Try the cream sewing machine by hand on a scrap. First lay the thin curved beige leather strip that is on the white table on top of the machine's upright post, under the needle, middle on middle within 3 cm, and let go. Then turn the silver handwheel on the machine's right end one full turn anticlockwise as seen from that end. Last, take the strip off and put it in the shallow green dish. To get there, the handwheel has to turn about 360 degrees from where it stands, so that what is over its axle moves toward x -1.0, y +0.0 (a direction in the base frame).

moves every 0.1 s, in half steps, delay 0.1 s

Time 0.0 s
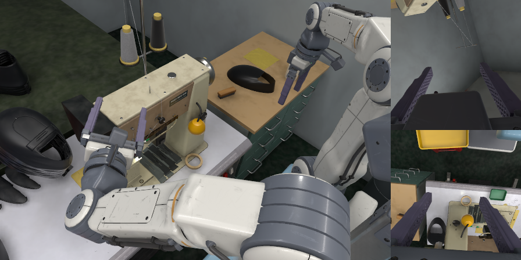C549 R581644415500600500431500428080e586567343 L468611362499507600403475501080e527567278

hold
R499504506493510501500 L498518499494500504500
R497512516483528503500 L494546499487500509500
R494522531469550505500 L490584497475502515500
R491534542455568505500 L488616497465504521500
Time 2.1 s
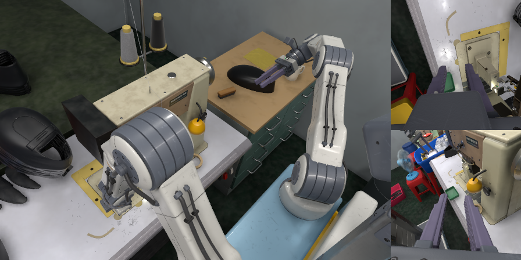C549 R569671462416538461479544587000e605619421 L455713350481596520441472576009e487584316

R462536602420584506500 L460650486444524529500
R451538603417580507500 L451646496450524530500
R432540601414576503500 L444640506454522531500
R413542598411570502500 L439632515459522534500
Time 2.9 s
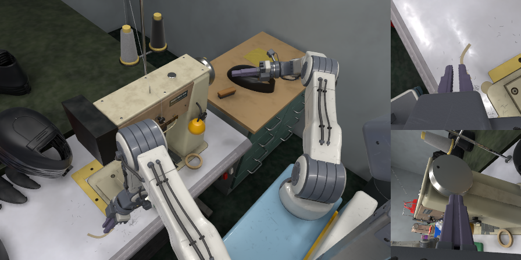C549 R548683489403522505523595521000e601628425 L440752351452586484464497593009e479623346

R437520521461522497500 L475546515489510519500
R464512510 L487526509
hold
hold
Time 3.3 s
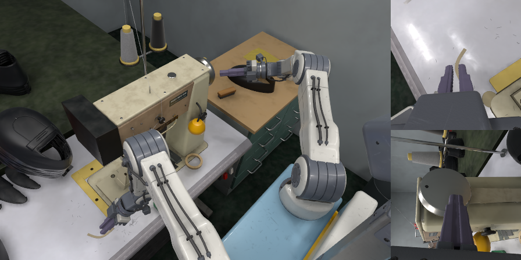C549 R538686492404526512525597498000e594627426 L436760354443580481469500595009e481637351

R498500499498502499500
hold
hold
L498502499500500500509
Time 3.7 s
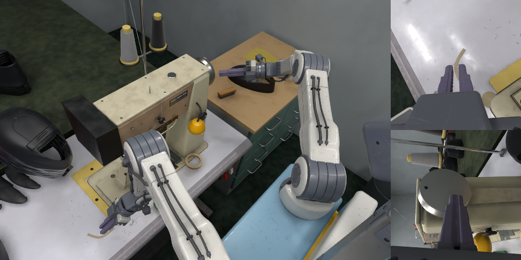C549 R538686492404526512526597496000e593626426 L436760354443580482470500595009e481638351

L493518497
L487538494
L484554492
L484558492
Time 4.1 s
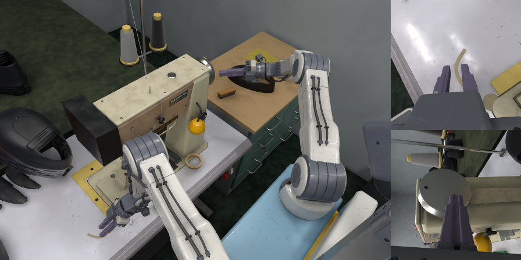C549 R538686492404526512526597496000e593626426 L435763353443580481469500595018e480640351

L486550493
L489540495
L493526497
hold
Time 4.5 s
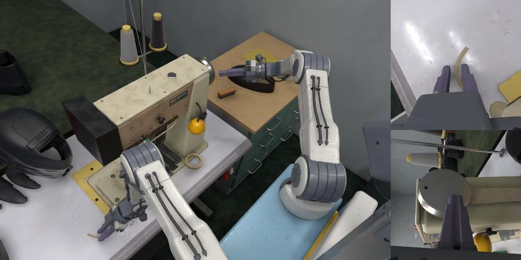C549 R538686492404526513526597496000e593626426 L433771352443580481469500595018e478648350

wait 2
L500502500
hold
L500500500
L500500500500500500492
hold
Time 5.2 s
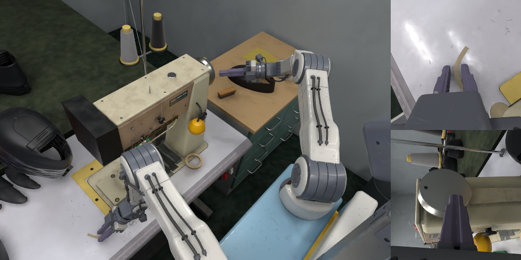C549 R538686492404526512526597496000e593626426 L432772352443580481470500595017e478649350

hold
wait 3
L500480500
L502456501
L507426508499502502500
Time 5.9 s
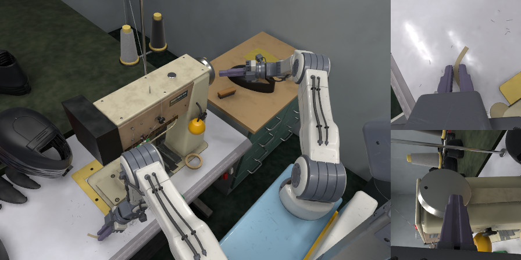C549 R538686492404526512526597496000e593626426 L432771352443580481469500595009e478649350

L517408519498504504500
L532402535497508510500
L546406548496510513500
L559410562496514518500
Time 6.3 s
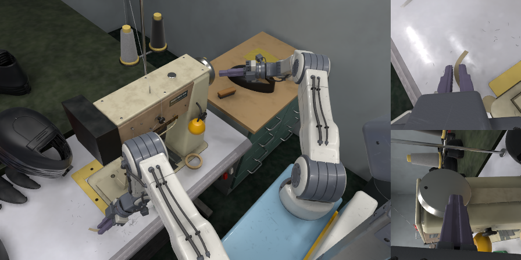C549 R538686492404526512526597496000e593626426 L435759355441579482471500596009e481637351

L567414569495514520500
L572416577495516520500
L575418580494516522500
L579422586495518524500
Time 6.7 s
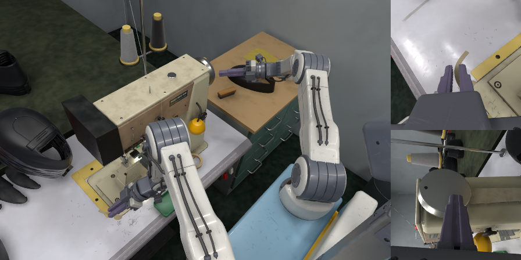C549 R538686492404526512526597496000e593626426 L446743367431571486480500598009e498627356

L581426594496520527500
L582438601496520531500
L581448609497520534500
L573466608498520537500
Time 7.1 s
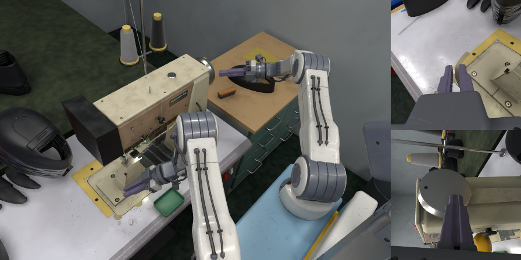C549 R538686492404526512526597496000e593626426 L457733379421561492489500599009e511625358

L564478602499518535500
L553486585499516530500
L541492568500512524500
L526494543501508516500
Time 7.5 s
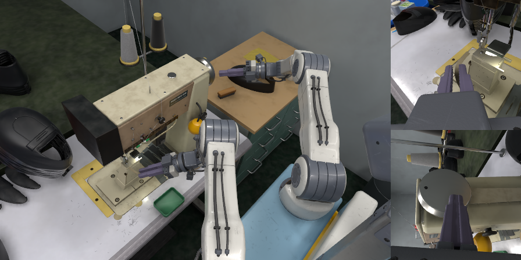C549 R538686492404526513526597496000e593626426 L467728396411545499499500600009e523635361

L514498522
hold
hold
hold
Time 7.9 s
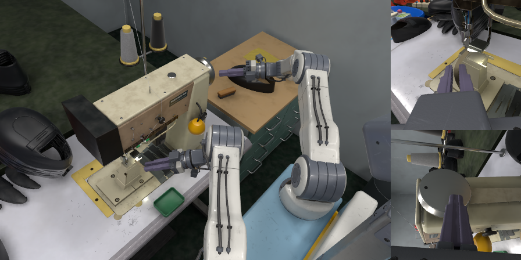C549 R538686492404526513526597496000e593626426 L470728401408539502502500600009e527640362

hold
L483504512
L467508522
L451512532
L446512534
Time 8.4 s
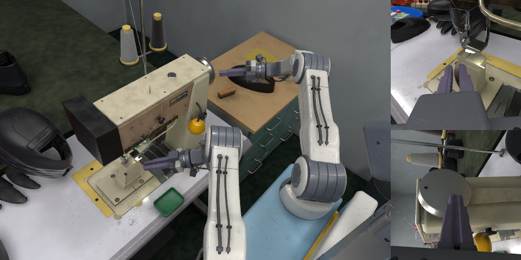C549 R538686492404526513526597496000e593626426 L469728403408539502502500600009e526641362

L449514533
L450512531
L456512528500502500500
L463510522
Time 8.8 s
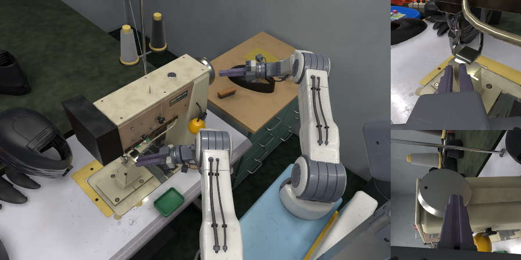C549 R538686492404526513526597496000e593626426 L461730408408539502502500600009e520646363

L477508516
hold
hold
hold
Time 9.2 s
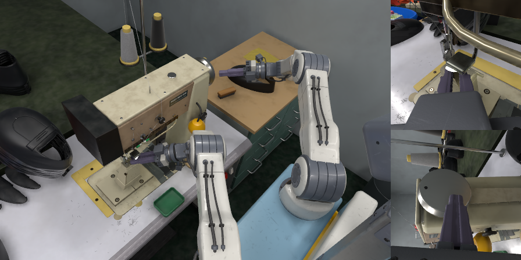C549 R538686492404526513526597496000e593626426 L456732411408539503503500600009e517650362

hold
hold
hold
hold
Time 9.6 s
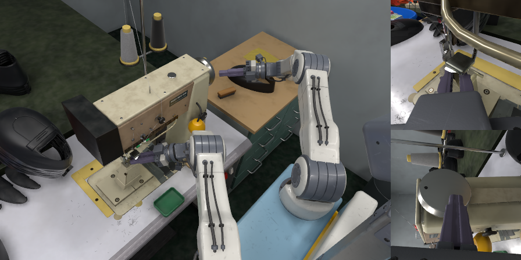C549 R538686492404526512526597496000e593626426 L456732411408539503503500600009e517650362

hold
hold
hold
hold
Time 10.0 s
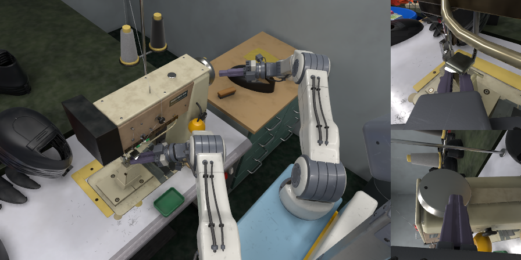C549 R538686492404526512526597496000e593626426 L456732411408539503503500600009e517650362

hold
hold
L498500499500500500506
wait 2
L500500500
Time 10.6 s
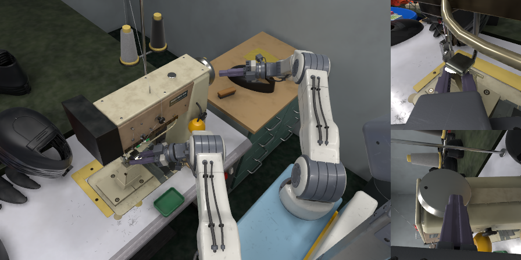C549 R538686492404526512526597496000e593626426 L456732411408539503503500600015e517650362

R492502498 L506498501
R473504492 L518492500
R459506483 L531486499
R459504478 L543480498
R468502478 L548480496
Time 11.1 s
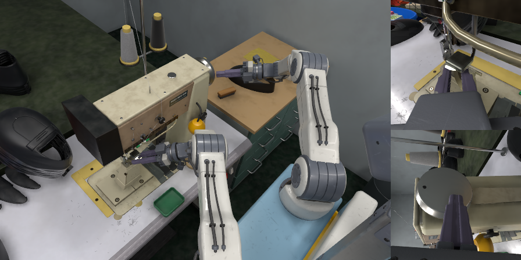C549 R534687491404526513526597496000e592625426 L459730411408539503503500600015e518649363

R477500483 L552478498
R485500486 L546480497
L532486498
hold
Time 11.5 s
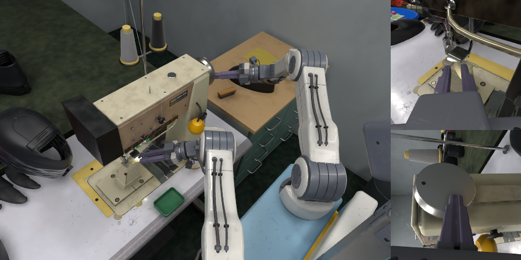C549 R531687489404526513526597496000e589622425 L467727411408539503503500600015e524645362

R493500492 L505498498
hold
L500500500
hold
R492506494
R488524497
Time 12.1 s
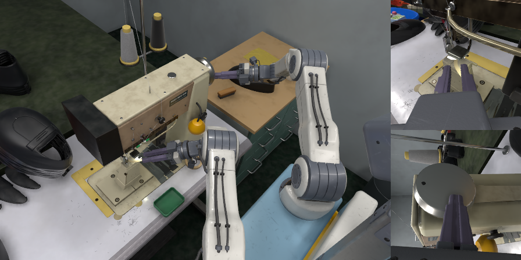C549 R531687489404526514526597496000e589622425 L468727411408539503503500600015e525645362

R484542501
R475554510
R467554518
R458546527
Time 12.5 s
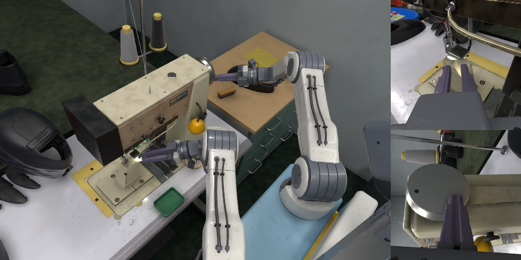C549 R530693490404526514526597496000e588629427 L468727411408539503503500600015e525645362

R451536532
R447522537
R444508538
R447492537
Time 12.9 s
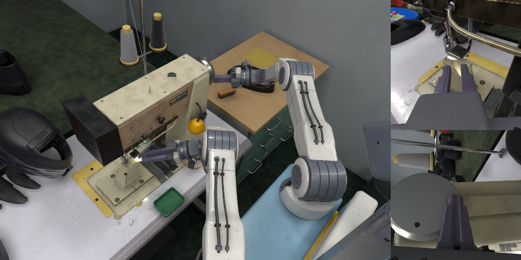C549 R523698496404526513525597496000e585638429 L468727411408539503503500600015e525645362

R448478535
R455464529
R460454523
R471444515
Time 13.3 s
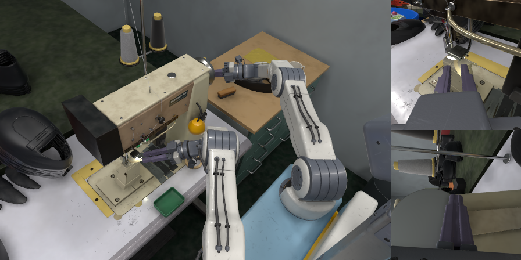C549 R518695501404526513525597496000e582642429 L468727411408539503503500600015e525645362

R480436506
R492432494
R503434484
R514440471
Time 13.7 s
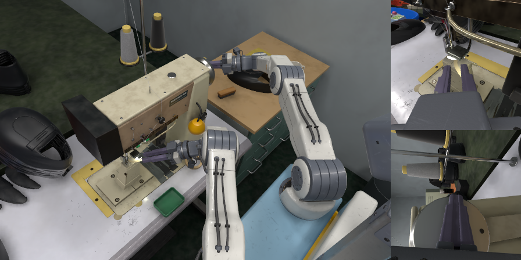C549 R515685504404526514526596496000e581636428 L468727411408539503503500600015e525645362

R524450463
R531462453
R538476449500496500500
R539494446
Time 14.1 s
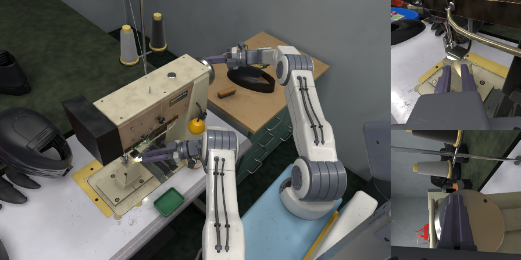C549 R519678500404526514526597496000e583627426 L468727411408539503503500600015e525645362

R539510446
R538526449
R533540454
R525552461
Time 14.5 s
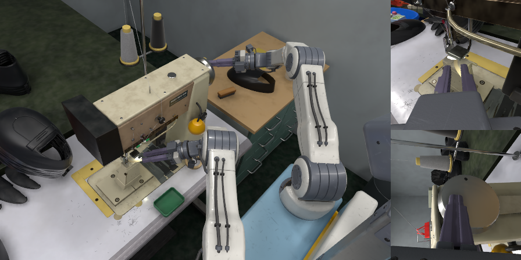C549 R527678493404525514525597497000e588619424 L468727411408539503503500600015e525645362

R516562470
R506566478
R498560486
R493542492
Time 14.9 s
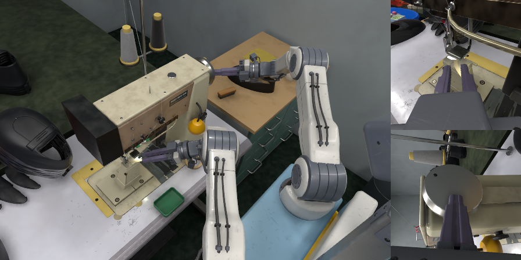C549 R531685489404525514525597497000e589621424 L468727411408539503503500600015e525645362

hold
hold
hold
hold
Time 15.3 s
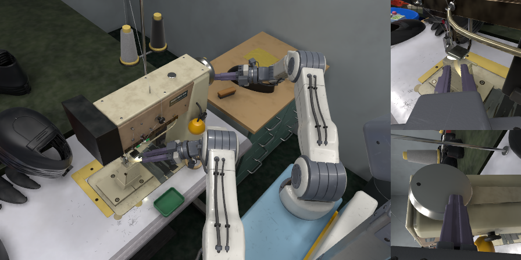C549 R531689489404526514525597497000e589624425 L468727411408539503503500600015e525645362

R504504502 L480508499
R518504513 L462518500
R543500525 L445526498
R570492535500498500540 L442526501
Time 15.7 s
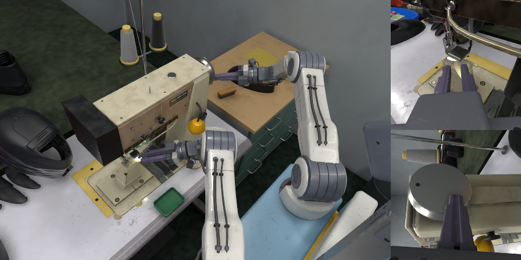C549 R531690490404526513526597497000e590627426 L464728410408539503503500600015e522647363

R591486537500500500540 L448524502
R602482533500500500540 L458520500
R592484522500500500540 L473514500
R571486509500500500540
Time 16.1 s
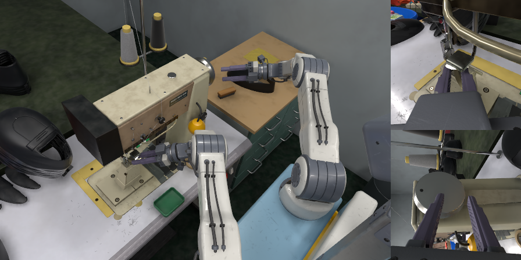C549 R543688495404526512526597497040e596631427 L457732411408539503503500600015e518650362

R541490502
hold
R507498499
hold
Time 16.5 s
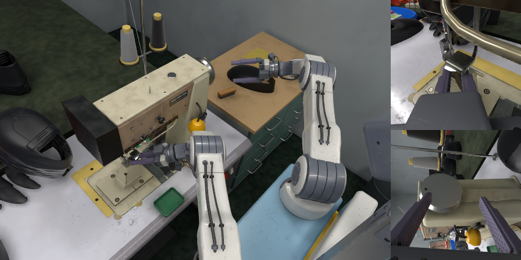C549 R552687496404526512526597497080e601633426 L456732411408539503503500600015e517651362

hold
L496502500
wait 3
L496502498
hold
hold
L496500498
hold
L496500498500500500495
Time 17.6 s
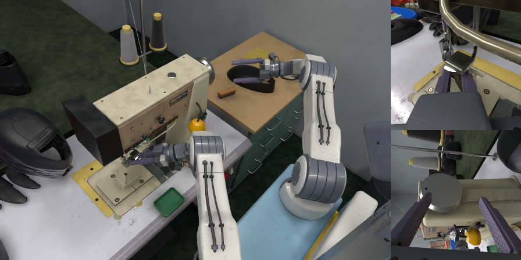C549 R552687496404526512526597497080e601633426 L456732411408539503503500600015e517651362

hold
hold
hold
hold
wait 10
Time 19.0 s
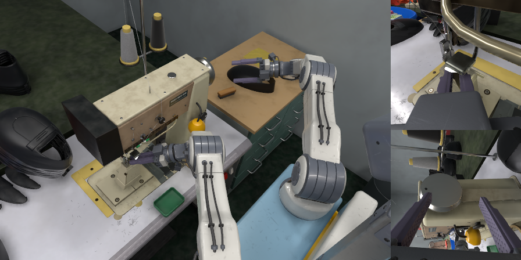C549 R552687496404526512526597497080e601633426 L455732411408539503503500600010e517651362

hold
L500496500500500500504
L500490500
hold
L498492499
hold
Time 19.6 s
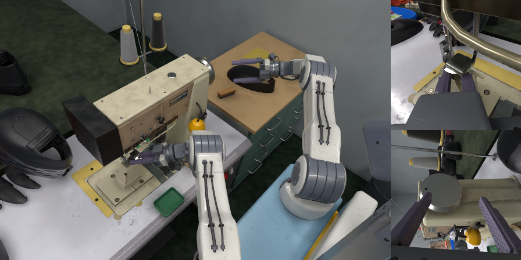C549 R552687496404526512526597497080e601633426 L456732411408539503503500600014e517650362

hold
hold
L498494499500500500495
hold
hold
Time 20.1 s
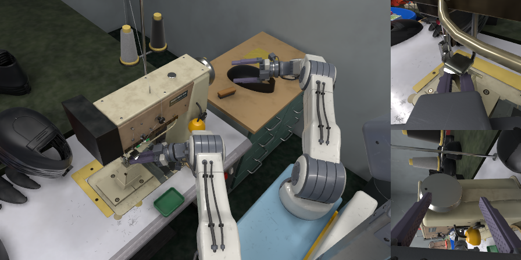C549 R552687496404526512526597497080e601633426 L456732411408539503504500600010e517650362

hold
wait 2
L497494496503498499503
hold
L498496499503500499496
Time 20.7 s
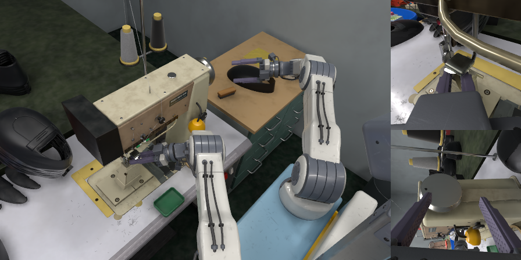C549 R552687496404526512526597497080e601633426 L456732411408539503503501600014e517650362

hold
hold
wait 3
L498494495500498500504
hold
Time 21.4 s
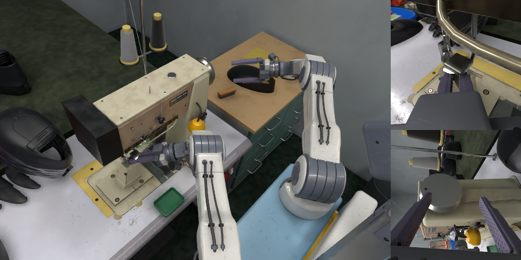C549 R552687496404526512526597497080e601633426 L456732411408539503503500600009e517650362

hold
hold
L498496499503500499496
hold
hold
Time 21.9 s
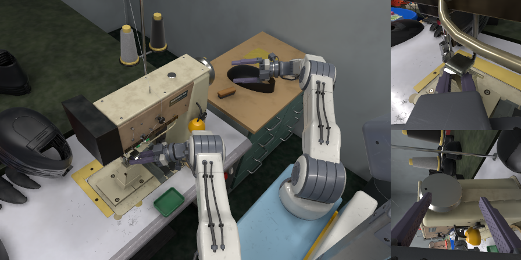C549 R552687496404526512526597497080e601633426 L456732411408539502503501600013e517650362

hold
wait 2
L497494496500500500503
hold
L498496499500500500496
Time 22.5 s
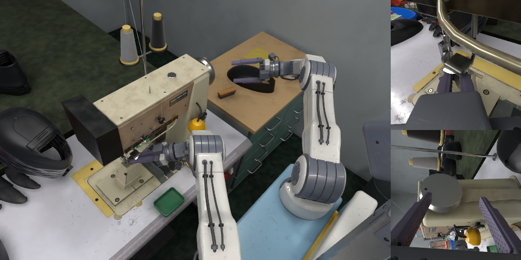C549 R552687496404526512526597497080e601633426 L456732411408539502503501600013e517650362

hold
hold
hold
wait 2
L498496495503500499503
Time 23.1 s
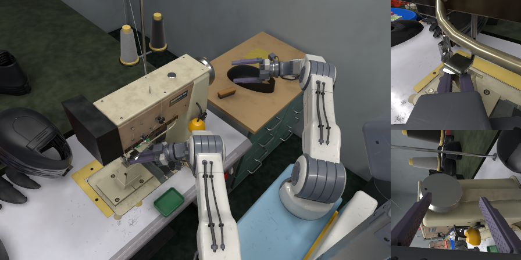C549 R552687496404526512526597497080e601633426 L456732411408539503503501600010e517650362

hold
L498496499503500499496
hold
hold
hold
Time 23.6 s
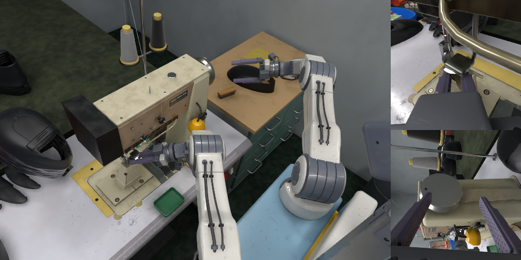C549 R552687496404526512526597497080e601633426 L456732411408539503503500600014e517650362

hold
hold
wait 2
L498496495500498500503
hold
